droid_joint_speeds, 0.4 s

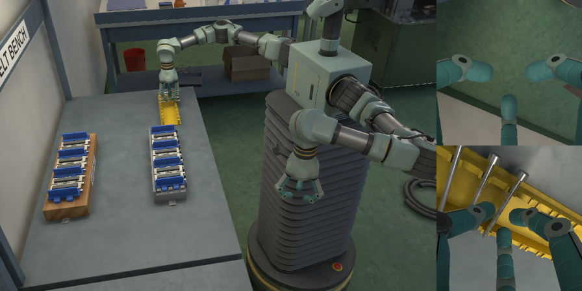R joints 97 66 -107 74 -113 96 78, 497 -532 61, 0 0 -100, 17 99 0, 21, tips 0 -25 147, 7 4 147, -22 5 151. L joints 123 79 -108 119 -121 124 -129, 360 418 192, 0 1 -100, -58 -81 -1, 36, tips 0 26 132, 23 -13 132, -22 -13 132. Torso joints 365. Base. Camera 847 1094 942, -28 -77 -58, -94 35 -1

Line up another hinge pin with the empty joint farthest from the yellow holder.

[-0.13, 0.00, 0.03, -0.01, 0.03, -0.13, 0.06, 0.85, 0.000, 0.000, 0.000, 0.000, 0.000, 0.000, 0.000, 0.000, 0.000, 0.00, 0.00, 0.00, 0.00, 0.00, 0.00, 0.00, 0.75, 0.000, 0.000, 0.000, 0.000, 0.000, 0.000, 0.000, 0.000, 0.000, 0.000, 0.000, 0.000, 0.000]
